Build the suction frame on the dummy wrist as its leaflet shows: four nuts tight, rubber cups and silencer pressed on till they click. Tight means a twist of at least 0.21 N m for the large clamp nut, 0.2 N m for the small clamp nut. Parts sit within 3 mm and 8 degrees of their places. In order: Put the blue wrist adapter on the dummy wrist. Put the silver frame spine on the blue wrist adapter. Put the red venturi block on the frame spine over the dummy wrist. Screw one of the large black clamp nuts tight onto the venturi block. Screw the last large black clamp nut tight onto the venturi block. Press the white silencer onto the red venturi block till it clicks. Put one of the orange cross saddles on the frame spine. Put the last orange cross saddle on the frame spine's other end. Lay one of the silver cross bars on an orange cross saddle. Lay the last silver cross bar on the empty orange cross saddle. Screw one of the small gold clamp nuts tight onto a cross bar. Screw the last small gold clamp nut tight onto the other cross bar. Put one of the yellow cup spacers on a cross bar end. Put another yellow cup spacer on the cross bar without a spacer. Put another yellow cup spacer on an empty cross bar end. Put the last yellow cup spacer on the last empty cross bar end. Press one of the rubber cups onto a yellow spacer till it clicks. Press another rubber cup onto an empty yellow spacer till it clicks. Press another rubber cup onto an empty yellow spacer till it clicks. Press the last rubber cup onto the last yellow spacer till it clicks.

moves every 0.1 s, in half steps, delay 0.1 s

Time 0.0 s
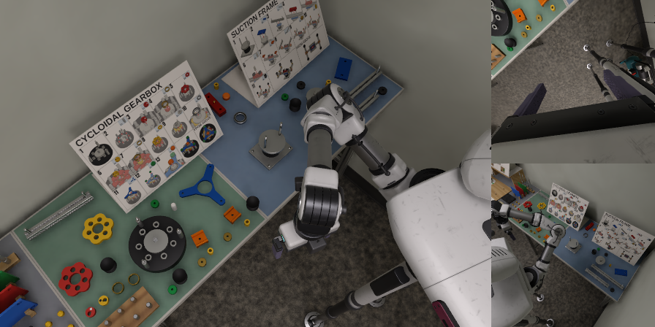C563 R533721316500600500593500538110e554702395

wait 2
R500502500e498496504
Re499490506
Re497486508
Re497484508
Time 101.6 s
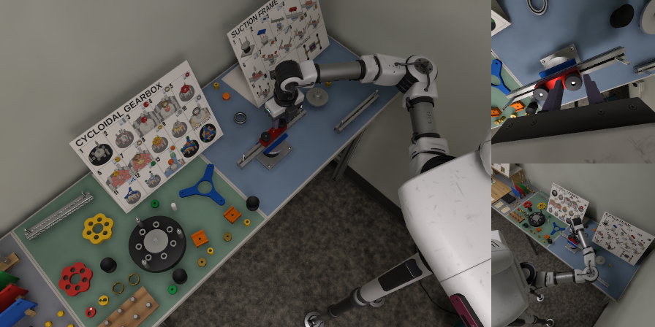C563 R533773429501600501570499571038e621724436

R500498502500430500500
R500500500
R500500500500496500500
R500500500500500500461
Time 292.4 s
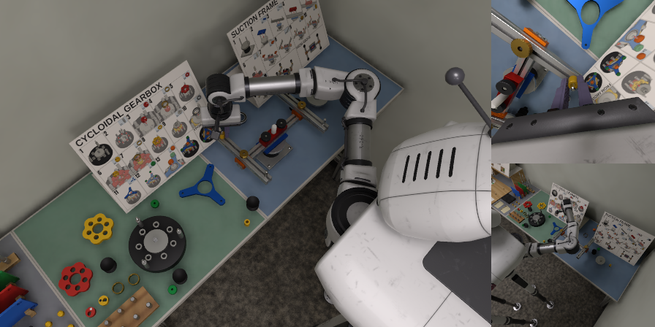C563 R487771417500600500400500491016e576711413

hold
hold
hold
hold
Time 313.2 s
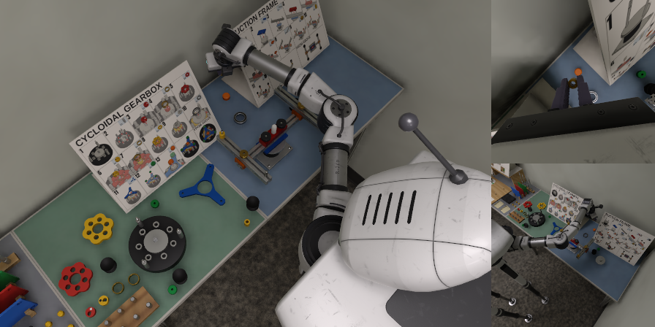C563 R490762473493593536598501519016e567714397

R591446467498524498500
R604470473498530500500
R612490478498534500500
R615502484498536500500
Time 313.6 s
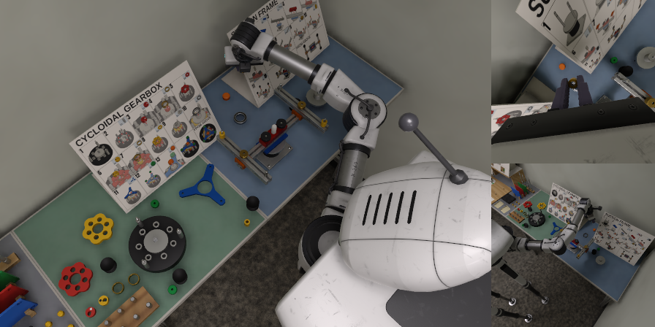C563 R509752467500593537600500500016e583708390

R611506485498534500500
R597516486500528500500
R575526489500522500500e545514476
R544536495500514500500
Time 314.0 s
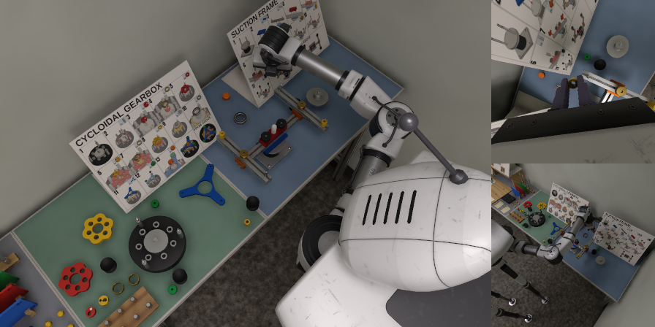C563 R531754463507593536598501478016e595709384

R518540498
R504528500500502500500
hold
hold
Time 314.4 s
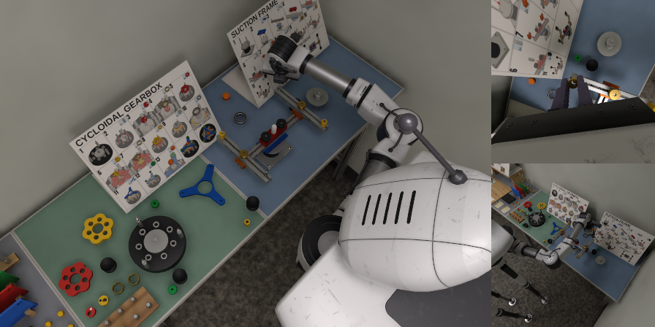C563 R534761463509593535596501474016e597711383

hold
R500502498500500498500
R502502498
R502504498
R500506500
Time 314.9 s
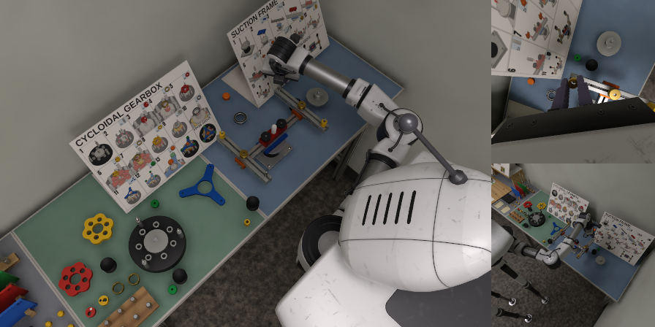C563 R535761462510593535596500474016e597711383

R500510500
R500512500
R500514500
R500514500
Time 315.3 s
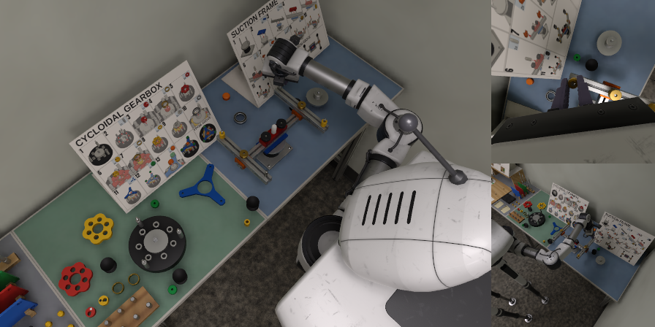C563 R535763462510593535596500474016e597712384

hold
hold
hold
hold
R500516500
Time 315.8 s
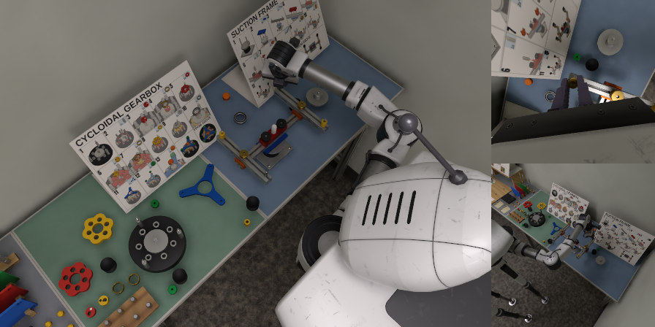C563 R535765462510593535596500474016e597713384

R500532500
R500536500
R500528500
R500516500
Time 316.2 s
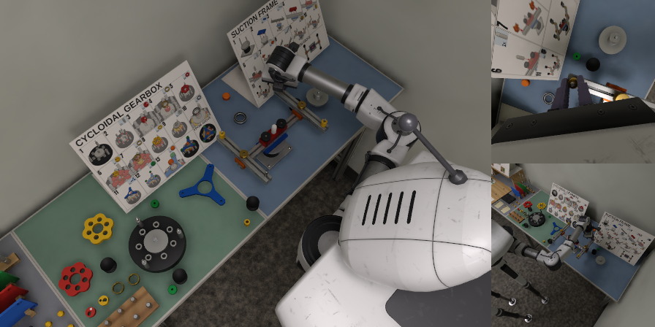C563 R535771463510593535596500473016e598716384

hold
hold
R500502500498500500510
R500502500498500500514
R500500500
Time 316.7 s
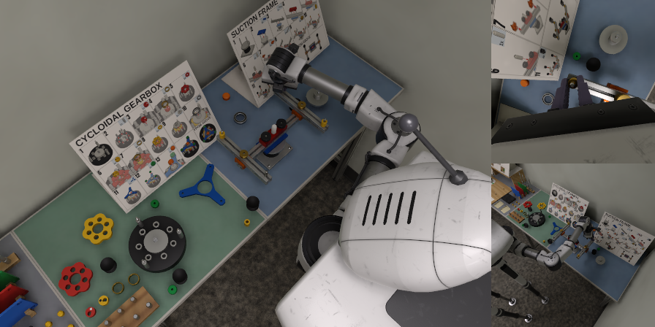C563 R535771463510593535596500473016e598716384

hold
hold
hold
hold
R497476490
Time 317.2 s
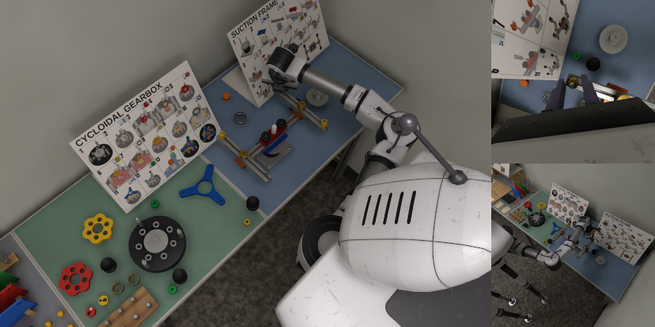C563 R535771463510593535596500474030e598716384

R493450479
R483436456498496498500
R472442435492492497500
R458466416485488496500
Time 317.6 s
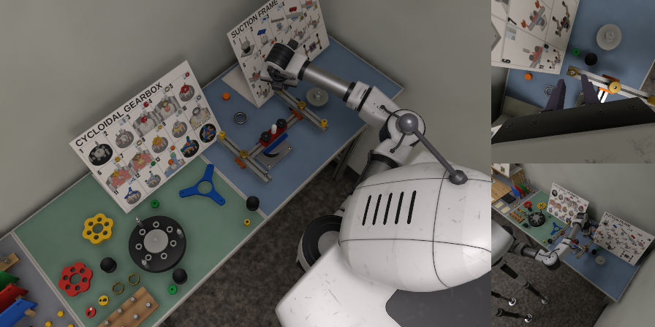C563 R531760454510594533597499476030e598709382

R448488406481484496500e492492503
R443502398479482496500
R443504396477482497500
R445502396477484497500
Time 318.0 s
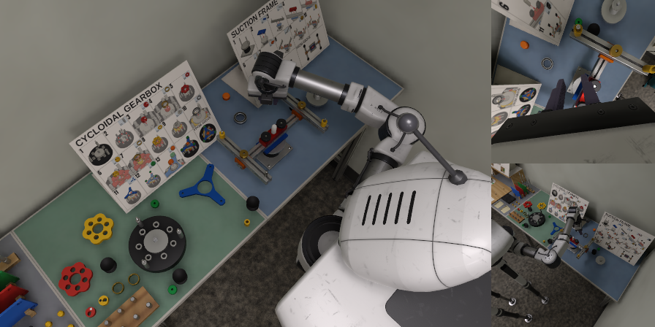C563 R520759434509597521599494488030e596707383

R447502396478484499500
R451504393476482499500
R455504391476482499500
R460506390476482501500
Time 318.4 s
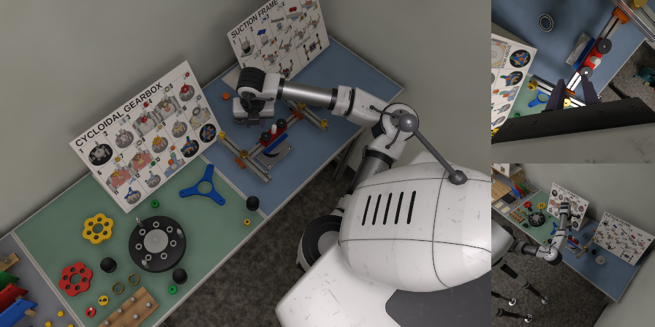C563 R510759412508599507600492502030e592707386

R466506387476484501500
R476508384476484503500
R486512383476484503500
R494522386476484503500
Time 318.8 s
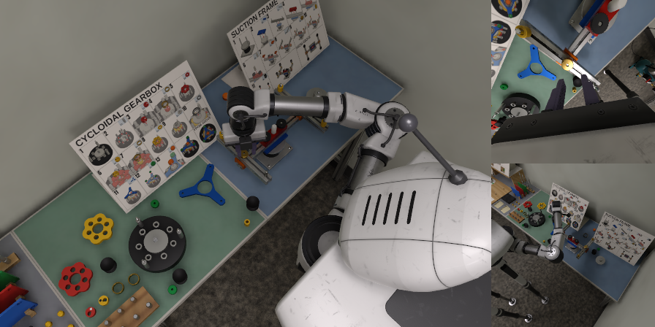C563 R504761386507599490599495516030e590710387

R499532391478486503500
R503544407480490502500
R503554425484492502500
R503560443490494501500
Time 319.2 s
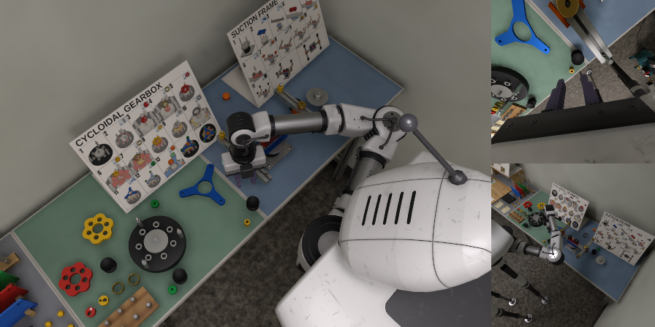C563 R505769370506598480597498523030e590717388

R503562455494496503500
R504564465496498502500
R505566471496498500500
R503568475
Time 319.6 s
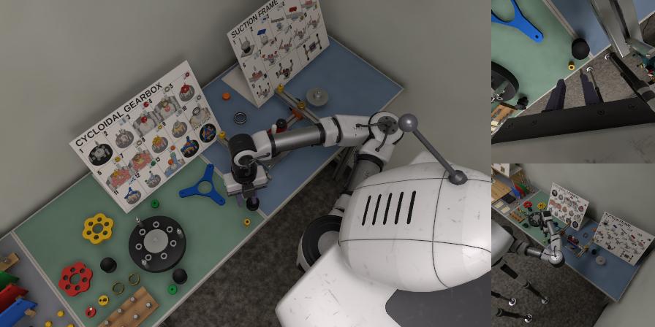C563 R505782362506597477597500525030e591725389

R504568481
R504560483
R505550487
R501530492
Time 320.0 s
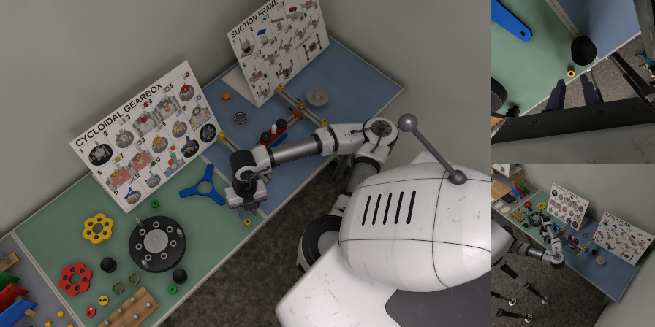C563 R506795358506597477597500526030e590731389

hold
hold
hold
hold
R500516498
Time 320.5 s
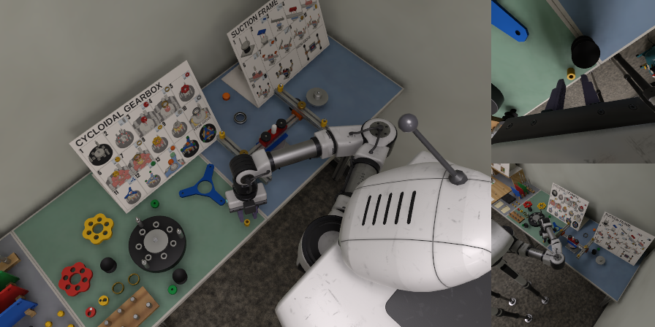C563 R506797358506597477597500526030e590732389

R498534496
R497540494500502502500
R497534494
R500520496
